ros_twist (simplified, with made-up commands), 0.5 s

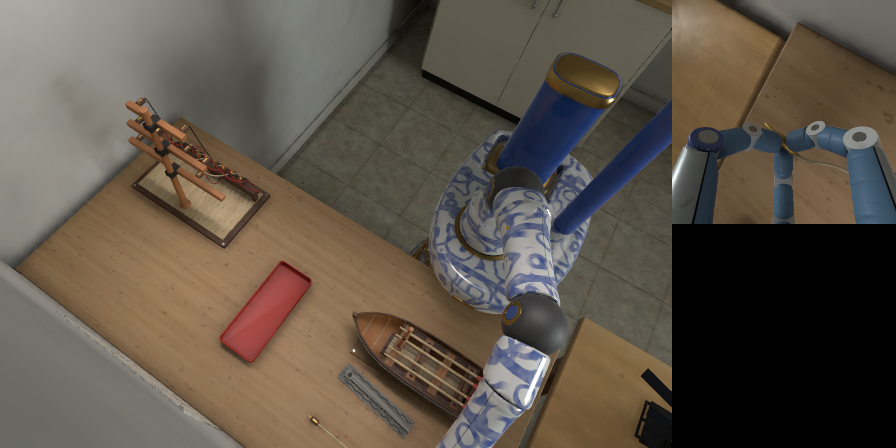R 652 223 55, 4 44 -89, -1 -90 -45, 6, tips 0 -11 132, 10 5 132, -10 5 132. Base. Camera 723 -68 1152, -42 -21 -88, -54 84 6

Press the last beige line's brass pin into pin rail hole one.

twist: {linear: {x: -0.008, y: -0.145, z: 0.155}, angular: {x: -0.16, y: -0.33, z: 0.54}}
gripper: {position: 0.000}
thumb: {thumb_x: 0.000, thumb_y: 0.000, thumb_z: 0.002}
index: {index_x: -0.002, index_y: -0.001, index_z: -0.001}
middle: {middle_x: 0.002, middle_y: -0.001, middle_z: -0.002}
cmd_vel: {linear: {x: 0.000, y: 0.000}, angular: {z: 0.000}}
